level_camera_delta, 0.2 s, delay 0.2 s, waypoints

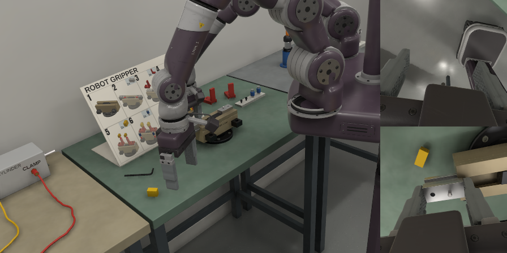R -73 666 1252, 1 100 0, 76 0 65, 56. L -84 557 811, 0 100 0, 43 0 90, 94. Base. Camera 764, -6 47 88, 99 12 0

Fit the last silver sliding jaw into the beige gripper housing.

R519499516500500500490 L500500500500500500500 B500500501
